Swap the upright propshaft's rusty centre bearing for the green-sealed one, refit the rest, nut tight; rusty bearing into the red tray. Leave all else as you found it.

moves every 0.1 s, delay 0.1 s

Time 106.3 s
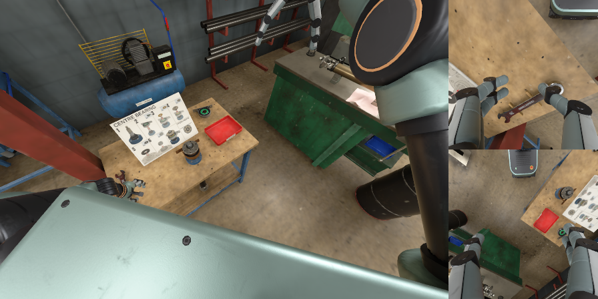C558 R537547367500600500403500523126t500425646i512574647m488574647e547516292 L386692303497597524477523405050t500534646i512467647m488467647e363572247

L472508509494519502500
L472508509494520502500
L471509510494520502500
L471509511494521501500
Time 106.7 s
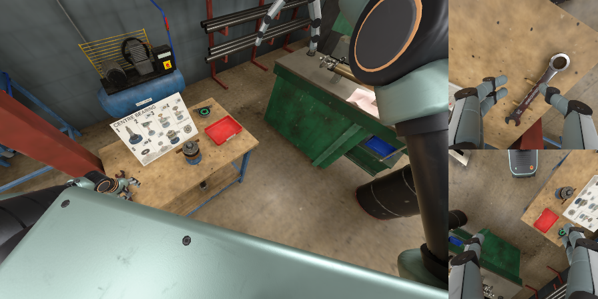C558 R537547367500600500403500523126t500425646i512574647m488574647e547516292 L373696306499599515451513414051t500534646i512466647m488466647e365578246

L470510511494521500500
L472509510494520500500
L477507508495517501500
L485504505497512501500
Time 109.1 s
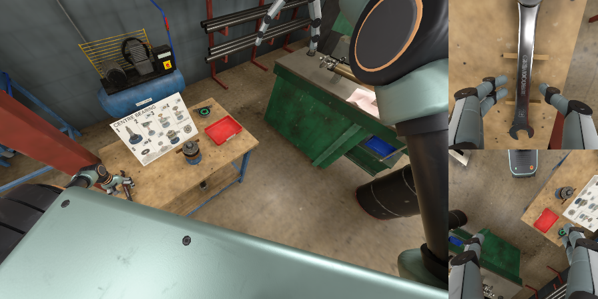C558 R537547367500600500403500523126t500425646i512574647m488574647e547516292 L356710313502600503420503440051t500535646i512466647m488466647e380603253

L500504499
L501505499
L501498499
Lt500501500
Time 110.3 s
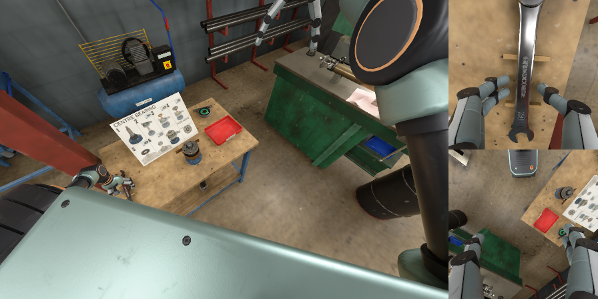C558 R537547367500600500403500523126t500425646i512574647m488574647e547516292 L356711313503600502421504439040t500529645i512472647m488472647e380603254

Lt500491500
Lt500493498i500506498m500506498
Lt500483493i500513495m500513495
Lt500473485i500521490m500522490
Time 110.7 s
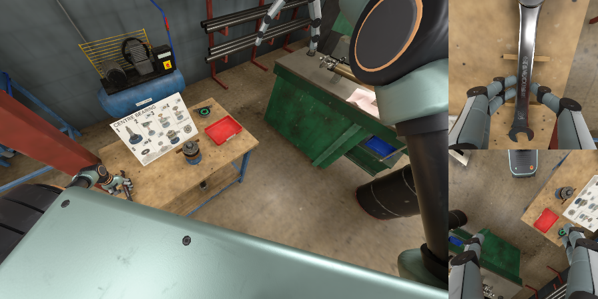C558 R537547367500600500403500523126t500425646i512574647m488574647e547516292 L356710313503600502421504439021t500520646i512482647m488481647e380603254

Lt500471484i500522490m500523490
Lt500471485i500523490m500524490
hold
Li500524490
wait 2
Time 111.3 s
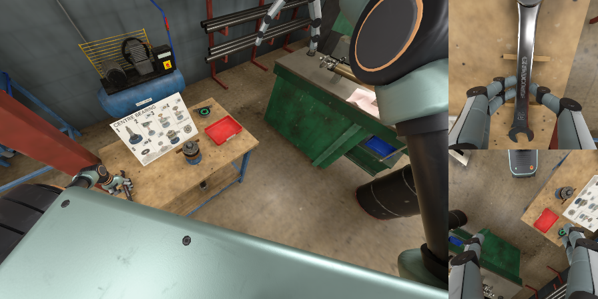C558 R537547367500600500403500523126t500425646i512574647m488574647e547516292 L356711313503600502421504439019t500518644i512482646m488482646e380603254

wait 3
L501496498
L501495498
L501496498
hold
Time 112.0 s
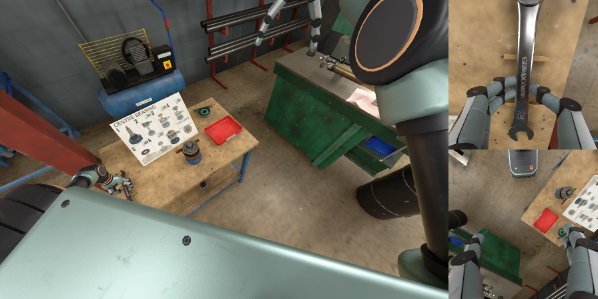C558 R537547367500600500403500523126t500425646i512574647m488574647e547516292 L356710313503600502421504439019t500518644i512482646m488482646e380603253

hold
hold
L501495499
L501492499
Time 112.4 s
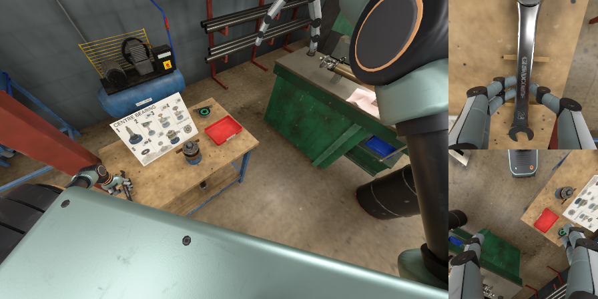C558 R537547367500600500403500523126t500425646i512574647m488574647e547516292 L356710313503600502421504439019t500518644i512482646m488482646e380603253

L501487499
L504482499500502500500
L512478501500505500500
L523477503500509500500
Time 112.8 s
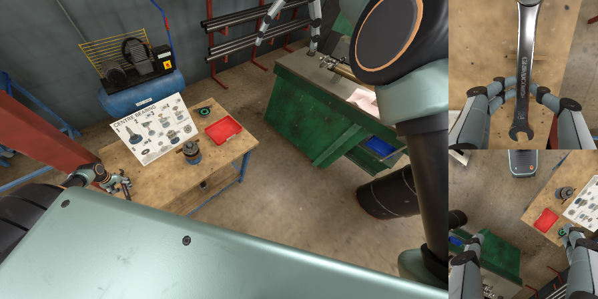C558 R537547367500600500403500523126t500425646i512574647m488574647e547516292 L357705313503600502420504441019t500518644i512482646m488482646e377599251

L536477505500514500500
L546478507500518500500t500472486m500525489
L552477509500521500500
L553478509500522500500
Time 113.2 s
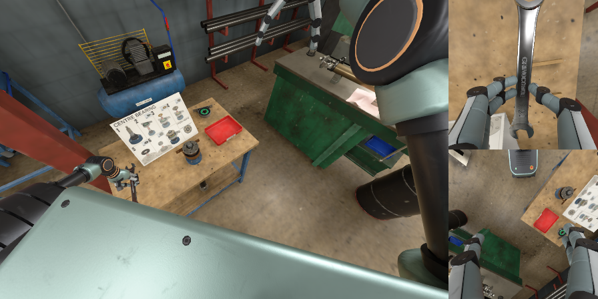C558 R538547367500600500403500523126t500425646i512574647m488574647e547516292 L374696317503600501408503461000t500504639i512493642m488493642e372592250

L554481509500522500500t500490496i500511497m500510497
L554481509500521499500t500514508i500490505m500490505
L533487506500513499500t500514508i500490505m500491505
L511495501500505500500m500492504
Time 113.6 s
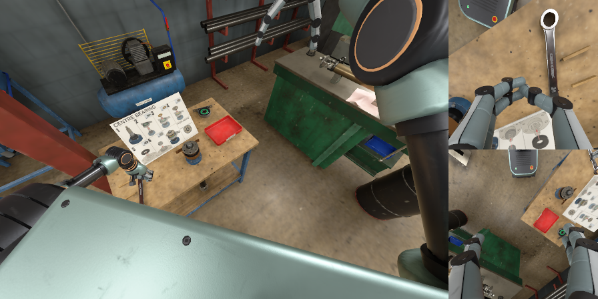C558 R537547367500600500403500523126t500425646i512574647m488574647e547516292 L396687321504600501401504491000t500505641i512494644m488493644e375597250

Li500496502
hold
Lt500507500i500494500m500493500
L498500498500499500500t500515500i500486500m500485500
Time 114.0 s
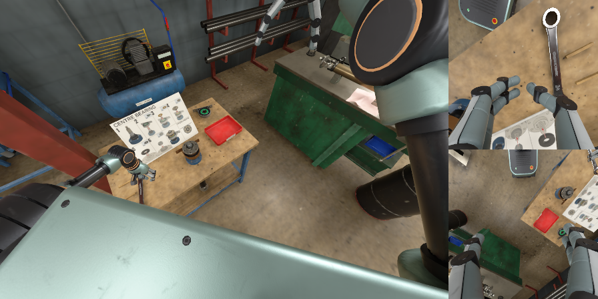C558 R537547367500600500403500523126t500425646i512574647m488574647e547516292 L397687321503600500400503493010t500514645i512487647m488487647e376598250

L495502498500498500500t500516500i500484500m500484500
L491506498500496500500m500488500
L486509497500494500500
L482511496501493500500
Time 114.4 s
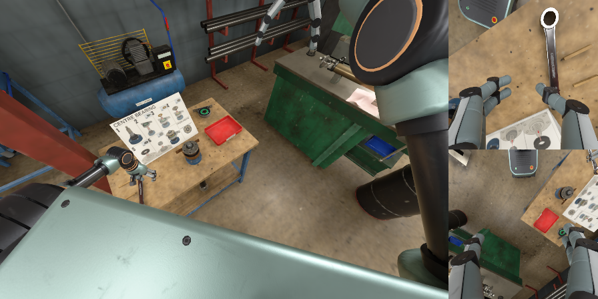C558 R537547367500600500403500523126t500425646i512574647m488574647e547516292 L393690321503600500401503488041t500530645i512472647m488472647e376598250

L480512496500492501500
L479513496500492501500
L479514496500492500500
L479513496501492500500
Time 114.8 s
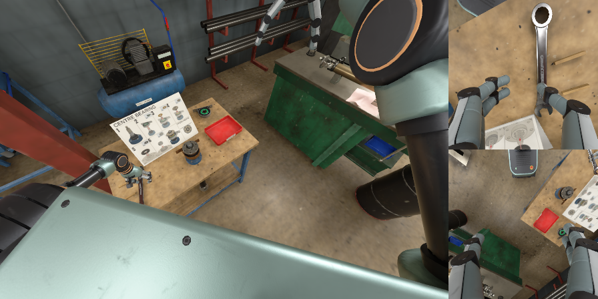C558 R537547367500600500403500523126t500425646i512574647m488574647e547516292 L385696320503600501403503477044t500531645i512470647m488470646e376599249

L480512497501492500500
L483511496500493500500
L486509497500494500500
L491505498500496500500
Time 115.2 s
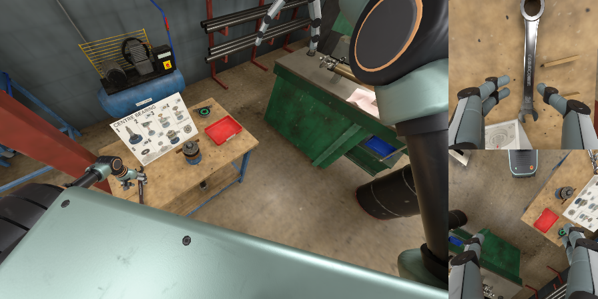C558 R537547367500600500403500523126t500425646i512574647m488574647e547516292 L376701318504600501406504466044t500531645i512470647m488470646e377600250

L495502498500497501500
L498500498
hold
hold
L501499499
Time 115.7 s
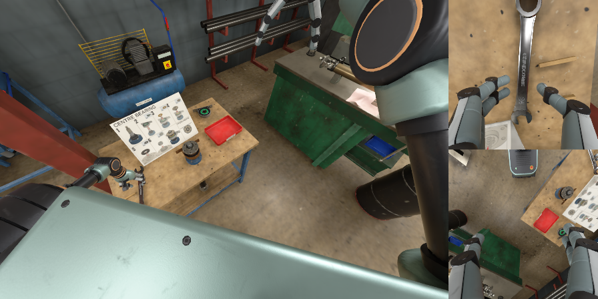C558 R537547367500600500403500523126t500425646i512574647m488574647e547516292 L374703318503600501407503463044t500531645i512470647m488470646e378601250

hold
hold
L501500498
L502503497501500499500
L502507497
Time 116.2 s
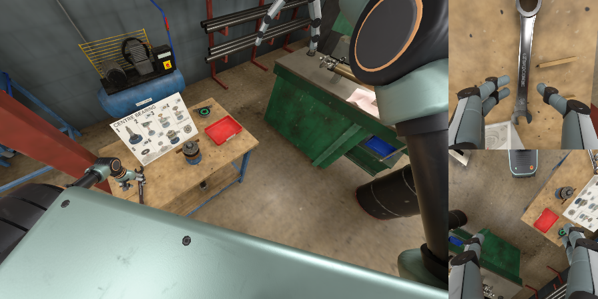C558 R537547367500600500403500523126t500425646i512574647m488574647e547516292 L374703318503600501407503463044t500531645i512470647m488470646e378601250

L501510497
L501511498
L502511499
L501508499
